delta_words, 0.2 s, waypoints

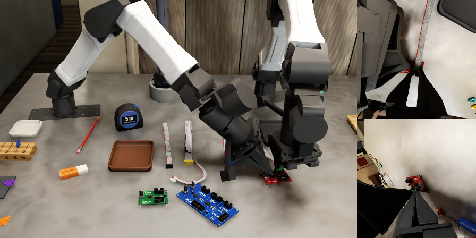R 202 530 659, 74 67 0, -66 74 14, 0. L 227 515 666, 3 100 -2, 98 -2 17, 16. Camera 550, 0 52 86, 100 0 0

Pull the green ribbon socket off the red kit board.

R left 1 tipaway 0 L up 4 away 2 tipaway 1 close 10
